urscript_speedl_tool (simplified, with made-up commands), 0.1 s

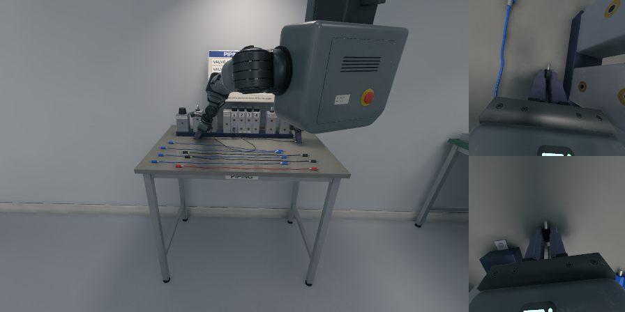R 398 490 1238, 22 98 0, -1 0 -100, 17. L -221 484 1265, -49 85 20, 4 -20 98, 13. Base. Camera 504, 1 44 90, 100 -2 0

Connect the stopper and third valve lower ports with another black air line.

right: speedl(in_tool([-0.016, 0.022, -0.016, 0.01, 0.78, 0.04]), a=5)
right: rq_move(211)
left: speedl(in_tool([0.000, 0.000, 0.000, 0.00, 0.00, 0.00]), a=5)
left: rq_move(254)
set_base([0.000, 0.000, 0.00])
